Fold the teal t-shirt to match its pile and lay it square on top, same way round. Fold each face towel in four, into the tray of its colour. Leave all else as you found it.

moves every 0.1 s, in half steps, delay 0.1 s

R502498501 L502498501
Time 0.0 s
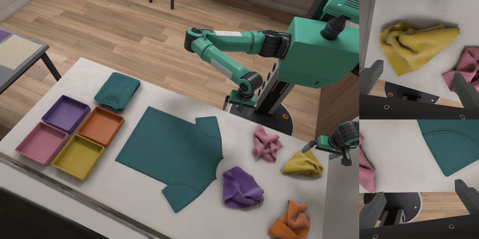C560 R576718389500600500403500524110e524675466 L664725338501600500403501524110e755682348

R488482505499508502500
R466456509496522505500
R451438510494530507500
R447434511493534508500
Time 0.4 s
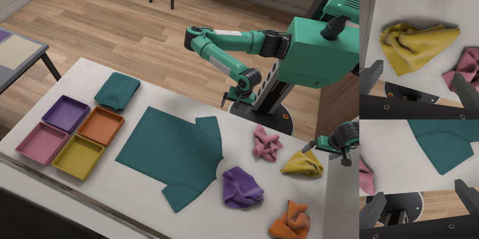C560 R568709391497600497408498539110e524675470 L664725338501600500403501524110e755682348

R447436511495534509500
R447436509495534509500
R447436511495534509500
R447434511495532509500
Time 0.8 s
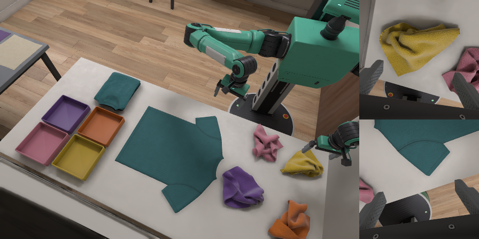C560 R558697392490599495419495559110e524673473 L664725338501600500403501524110e755682348

R447434511495532509500e502482507 L503498503
R447436511495532509500e505474504
R447436511495534509500e507464512
R448436512495534509500e510452515
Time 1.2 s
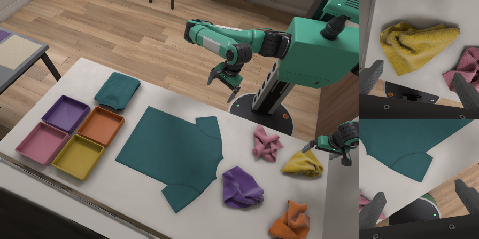C560 R544682395483598495439493579110e525669476 L664725338501600500403501524110e755683348

R446432513495534509500e513442519
R446434513495532509500e517436520
R446434513495532509500e520438518
R446434513495534509500e521442515
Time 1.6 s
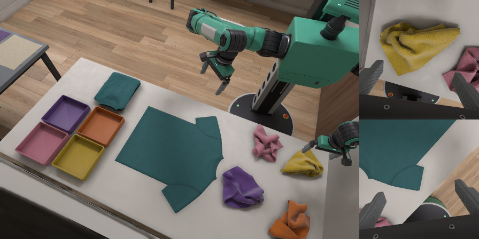C560 R534671397477597497457493590110e528656481 L664725338501600500403501524110e755682348

R448434514495534509500e522444511
R448434514495534511500e522444509
R448434514495532511500e524446505
R448434514495532509500e525446499
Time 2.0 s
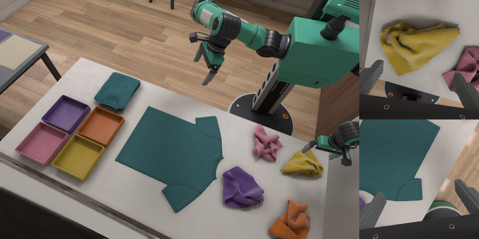C560 R522657399470596500481494598110e533645483 L664725338501600500403501524110e755682348

R448434512493532508500e526448495
R448434512493534510500e529448492
R448434514495534511500e529450486
R448434514495532509500e529454479
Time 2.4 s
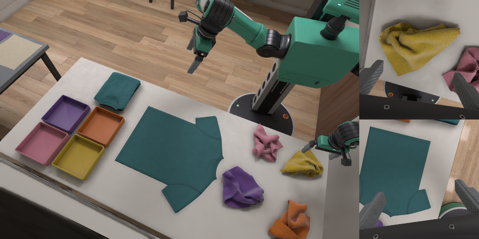C560 R510644402465594504505498600110e538634483 L664725338501600500403501524110e755682348

R463452512496524507500e522466482
R484478506499512504500
hold
R504498501
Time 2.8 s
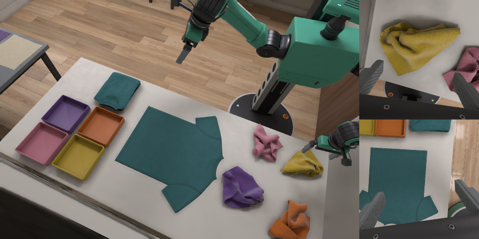C560 R505638403464593507517500599110e541630480 L664725338501600500403501524110e755682348

hold
hold
hold
R506496502
hold
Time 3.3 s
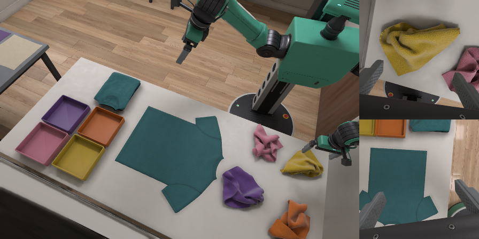C560 R505638403463593507516500599110e541630481 L664725338501600500403501524110e755682348

R505496504
hold
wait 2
R504500499
R508512494501496498500
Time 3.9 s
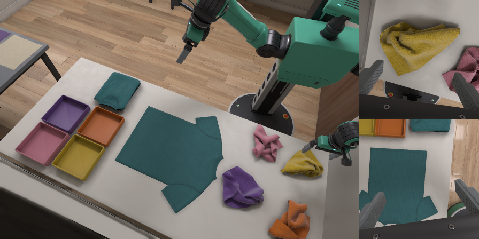C560 R506638403463593506516500599110e541630481 L664725338501600500403501524110e755682348

R512532487504490495500
R518552480505484491500e479532487
R524570474505480489500e469546485
R531586474506476485500e465556483
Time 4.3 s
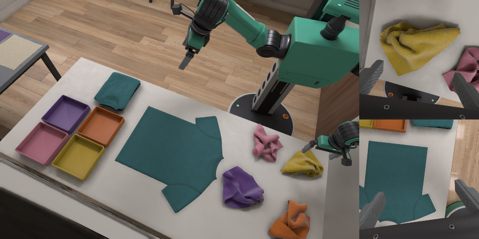C560 R508646399467594506508497600110e537636479 L664725338501600500403501524110e755682348

R540596478507472483500e464566489
R546604485506470481500e464576495
R552610495504468478500e464586502
R554612508503468476500e466594511
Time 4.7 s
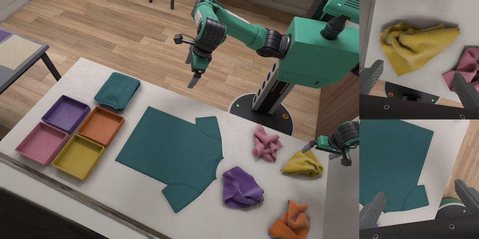C560 R518670395480598504483492598110e530652479 L664725338501600500403501524110e755682348

R556606521502468478500e469598520
R556598535500470479500e476594532
R557592548500472479500e483592543
R553582560497476480500e491586558
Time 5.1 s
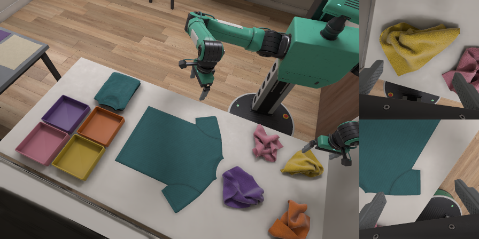C560 R527689400492600502464495593110e524672486 L664725338501600500403501524110e755682348

R550572569496480484500e497578566
R547558574497482489500
R543548580498484493500
R541538579497488495500
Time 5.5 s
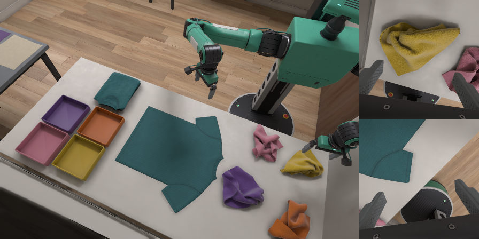C560 R537704414501600500450501587110e525688501 L664725338501600500403501524110e755682348

R538532576499490498500e518534572
R533524570500492500500e521514569
R531518565502494501500e522502565
R527512556501494502500e521502550
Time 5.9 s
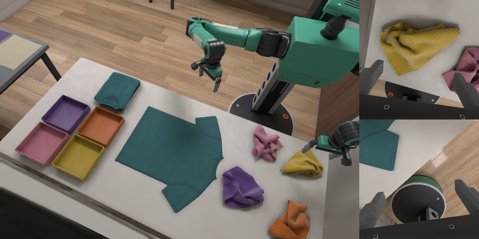C560 R545712431502600499444502583110e530693516 L664725338501600500403501524110e755683348

R520508544501496502500e516504536
R516506532501498502500e512502529
R511502520502498501500
hold
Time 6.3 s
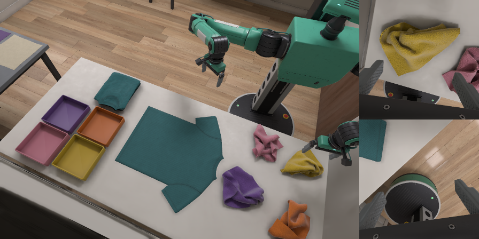C560 R548713438500600500442500581110e533693523 L664725338501600500403501524110e755682348

hold
R501498502
hold
hold
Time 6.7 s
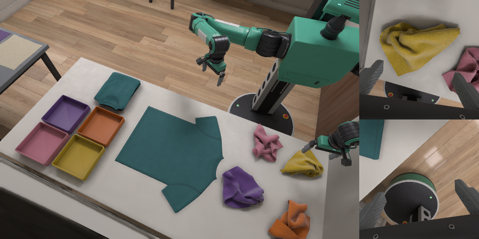C560 R548713439500600500442500581110e533694523 L664725338501600500403501524110e755682348

hold
B500499500
B500495499
R502498501 B501487498
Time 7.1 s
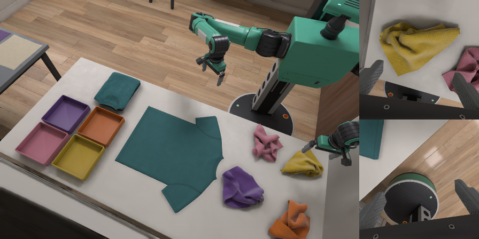C560 R548713439500600500442500581110e533694524 L664725338501600500403501525110e754682349

B501478496
B502470494
B502463492
B502456491
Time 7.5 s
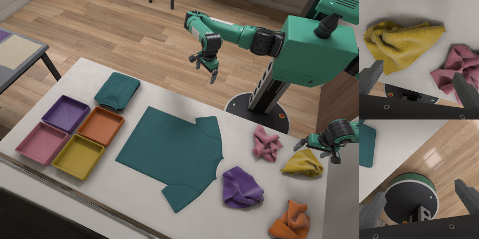C560 R533713444500600500443500582110e522693528 L647725341501600500404501527110e741682350

B502449490
B503443490
B503438488
B503433487
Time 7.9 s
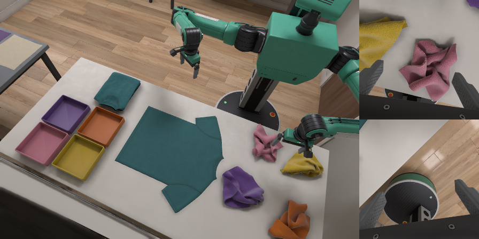C560 R512713453500600500446500584110e501694538 L622725347501600500404501529110e714682353

B503431486
B503429486
B503427486
B503426486
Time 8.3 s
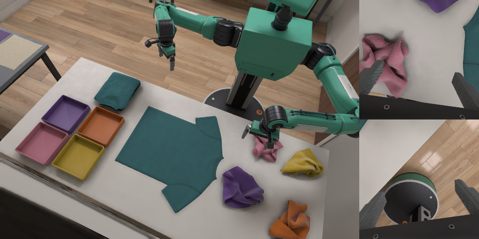C560 R477713468500600500449500586110e474694552 L583725357501600500406501533110e679682358

B503428486
B503429486
B503431487
B503435488
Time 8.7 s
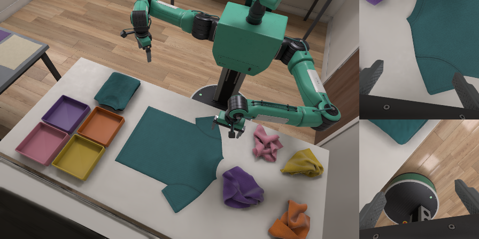C560 R451713481500600500453500588110e448693567 L553725367501600500407501537110e645682365

B503440488
B502446489
B502452491
B502458492
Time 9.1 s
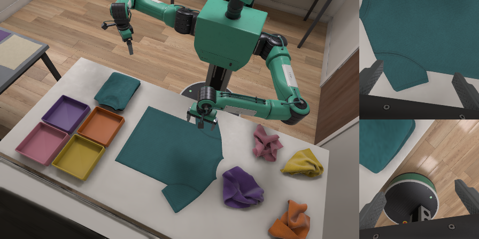C560 R429713494501600500455500589110e428693580 L527725376501600500408501540110e619682372

B502465493
B501474495
B501482497
B500490498
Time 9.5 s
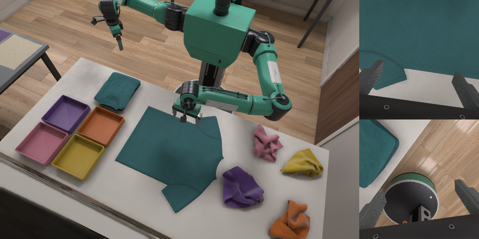C560 R417713500501600500457500590110e417693586 L513725381501600500409501541110e606682375

hold
hold
hold
hold
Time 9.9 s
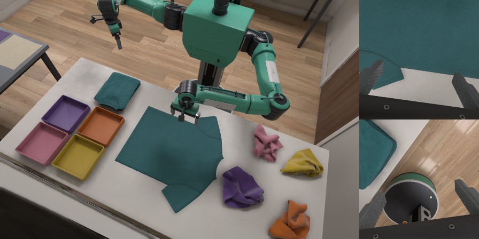C560 R417713501500600500457500590110e417693587 L513725381501600500409501541110e605682376

hold
hold
hold
R523502473500508500495 L519500508500514500495
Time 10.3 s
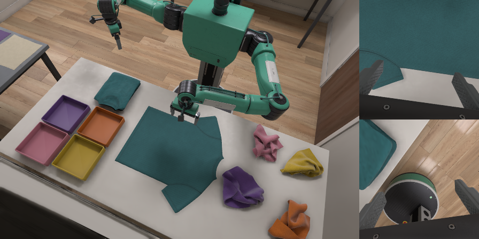C560 R417713501500600500457500590110e417693587 L513725381501600500409501541110e604682376

R540508443500516500489 L531500515500528500489
R550510429502520501500 L539502516500536500500
R550510429500520500495 L539502516500536500495
R549508433499518502500 L539500518500536500500
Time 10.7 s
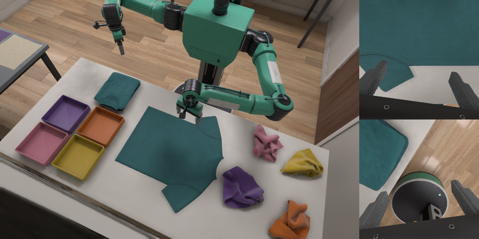C560 R425716488500600501469500595094e409689574 L520726384501600500421501561094e611684375

R549508433499518502495 L538500520500536500495
R548510431498520499500 L538500520500534500500
R548510431498520499494 L539502518500534500494
R549508433500520500500 L537500517502534501500
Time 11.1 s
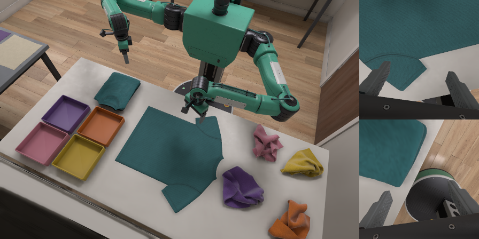C560 R435718473500600500483500599083e402685557 L527726388501600499439501579083e618685376

R550508431500518500495e478478406 L539500518502536501495
R548510431498518499500 L539500518500536500500
R547510433498520501495 L539502518500534500495
R549510433499520502500 L536502519500534500500e530502505
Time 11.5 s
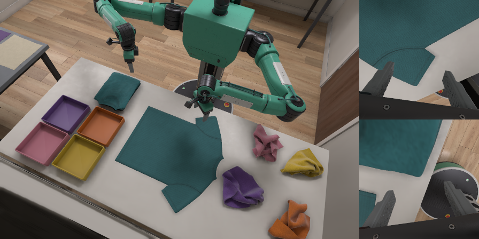C560 R446721457500600500499500600073e398681537 L536727392501600500465500594073e625686376

R550510431500520500494 L537502517500536500494e532500505
R550510431500518500500 L539500518500536500500e534502506
R547510433498518499495 L539500518500534500495e536504506
R547510433498520501500 L538500520500534500500
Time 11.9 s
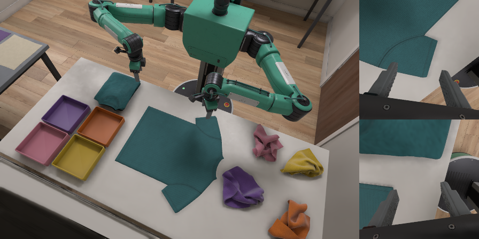C560 R455723444500600501511499599062e398678516 L542727395500600500487500599062e632686378

R547510433499520502495 L538502520500536500495
R550508431500520500500e520490410 L537500517500536500500
R550510431498518499494 L537502517500536500494
R547510433498518501500 L538500520500534500500
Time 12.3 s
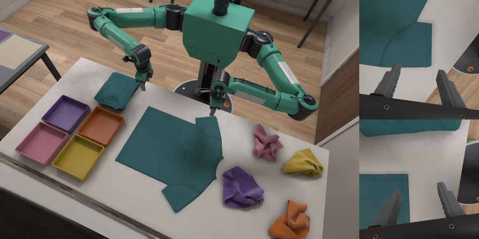C560 R464725429500600501526499597051e402677497 L550728398500600500513500599051e639687379

R547510435498520499495 L536500519500534500495
R547510435498520499500 L536500519500534500500
R544510438500518500500 L532502518500532500500
R528504460 L521500513500522500500
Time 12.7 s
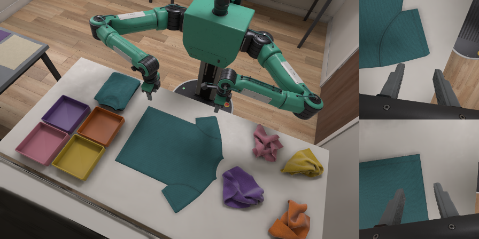C560 R474728415500600501539499592046e409677481 L557728402500600500537500593046e646688382

R510500486498504501500 L509500505
hold
hold
hold
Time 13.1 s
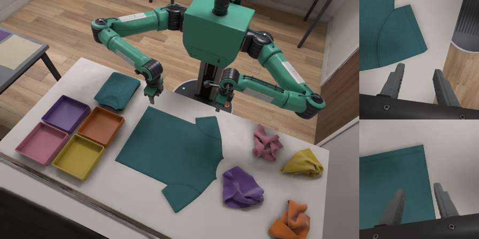C560 R475728413499600500541500591046e410677479 L558728403500600500541500591046e647688382

hold
R499500502
R497500503
hold
hold
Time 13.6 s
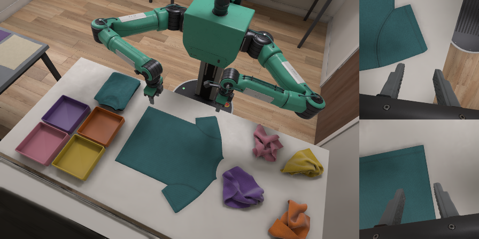C560 R475728413499600500541500591046e410677479 L558728402500600500541500591046e647688382

hold
R488530505 L498530501
R475562505501500498500e489526516 L494562498
R469580507 L492580498e498538501
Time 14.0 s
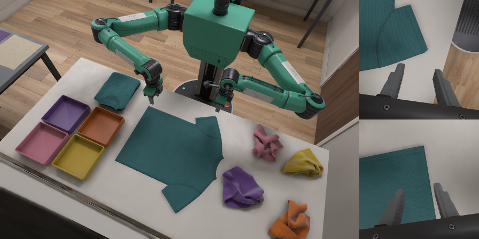C560 R473733413500600500540500591046e409680481 L558733402500600500541500591046e647692382

R469576507 L490576497e496532501
R471578508 L492576500
R473574507 L494572500
R482556505 L496556499
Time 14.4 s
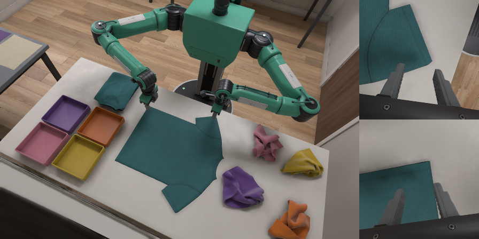C560 R467749414500600500540499591046e406687485 L556749402500600500541500591046e646699383

R493534502 L500536500
R499524502 L501526502
R502522501 L501522502
R501514502
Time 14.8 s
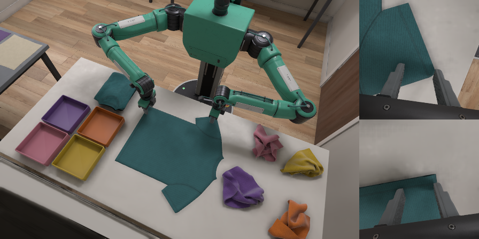C560 R465758415500600500541500591046e406691486 L556758401500600500541500591046e647703383

hold
hold
hold
L502500501
hold
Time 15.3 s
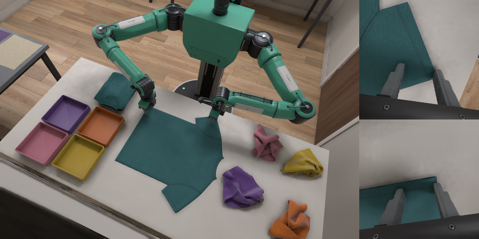C560 R465759415501600500541500591046e406691486 L556759402500600500541500591046e647703383

hold
R502502501 L499502502
R502504501 L499506502
R500506500 L500506500
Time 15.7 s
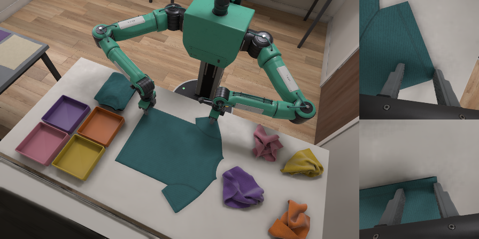C560 R465759415501600500541500591046e406691486 L556760401500600500541500591046e647704383

R500504500 L502506501
R502504501 L502506501
R501506502
hold
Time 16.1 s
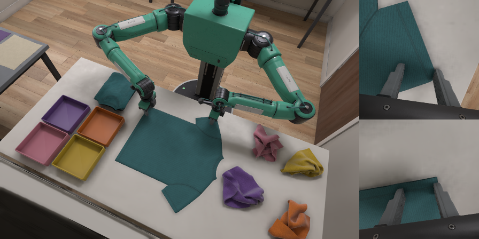C560 R465760414500600500541500591046e406692485 L556760401500600500541500591046e647704383

hold
R500504500502500501492 L498504499501498498492
R499504496502500501490 L497504495500498500490
R497504495500498500495 L498504493500500500495
